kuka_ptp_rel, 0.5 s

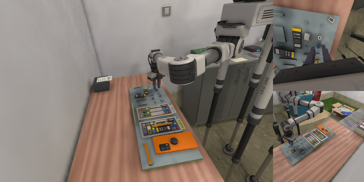R joints -37 90 99 130 96 82 -24, 563 -171 44, 0 0 -100, -93 -36 0, 23. Torso joints 690. Base. Camera 750 642 544, -5 -85 -53, -99 12 -11

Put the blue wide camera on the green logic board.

PTP_REL {A1 0.11, A2 -0.57, A3 1.27, A4 -0.24, A5 1.22, A6 -0.61, A7 -0.03}
